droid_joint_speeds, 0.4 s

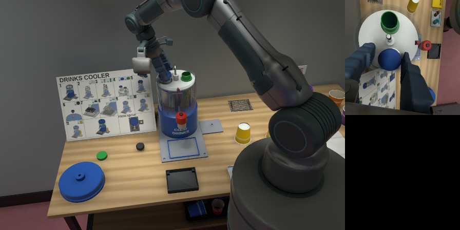R joints -21 49 73 -11 76 -36, 610 170 301, -20 -28 -94, -88 48 5, 62. Torso joints 254. Base. Camera -355 441 936, 74 -22 -64, -33 -94 -6

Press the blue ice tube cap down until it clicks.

[-0.01, -0.05, 0.03, -0.01, 0.00, 0.01, 0.31, 0.000, 0.000, 0.000, 0.000]
